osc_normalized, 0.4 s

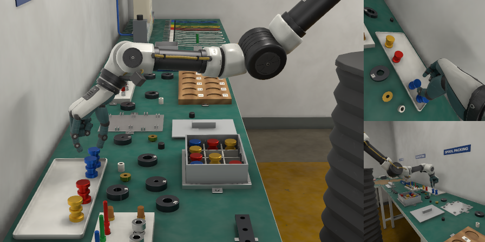R 604 -394 84, 3 1 -100, 99 13 3, 19, tips 15 23 124, 15 71 125, 6 43 74, -10 40 66, -22 39 60. Base. Camera 828 706 551, -36 -87 -35, -92 39 0

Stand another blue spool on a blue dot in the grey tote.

[0.006, 0.002, -0.171, 0.000, 0.000, 0.000, 0.51, -0.001, -0.010, 0.000, 0.000, 0.011, 0.000, 0.000, 0.000, 0.000, 0.000, 0.000, 0.000, 0.000, 0.000, 0.000, 0.000, 0.000, 0.000]
